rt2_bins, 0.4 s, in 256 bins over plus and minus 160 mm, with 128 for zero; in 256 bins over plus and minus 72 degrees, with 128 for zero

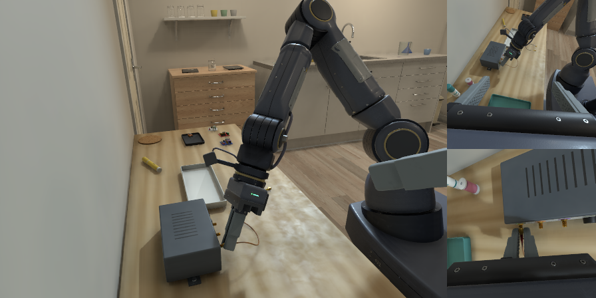R 475 -158 48, 44 30 -85, -5 -93 -35, 7. L 375 111 332, 2 -83 -56, -99 -8 8, 110. Camera 606 258 431, -27 -88 -39, -95 30 -3

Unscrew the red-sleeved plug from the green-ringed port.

0 129 129 128 76 130 128 255 128 128 128 128 128 128 0
